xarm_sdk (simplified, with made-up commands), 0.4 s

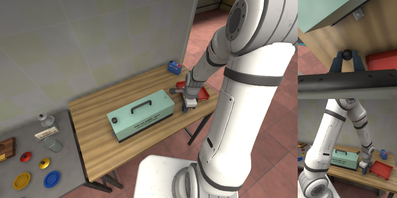R 441 25 776, 0 0 -100, 98 20 0, 23. Base. Head 8 53. Camera -3 161 1410, 60 9 -79, 14 -99 0
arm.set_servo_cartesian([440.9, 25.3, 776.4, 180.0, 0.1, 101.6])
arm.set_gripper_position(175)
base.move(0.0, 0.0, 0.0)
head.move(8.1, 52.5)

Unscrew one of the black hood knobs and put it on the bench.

arm.set_servo_cartesian([441.0, 25.3, 767.1, 180.0, 0.1, 101.6])
arm.set_gripper_position(3)
base.move(-0.1, 0.0, 0.0)
head.move(7.9, 52.5)
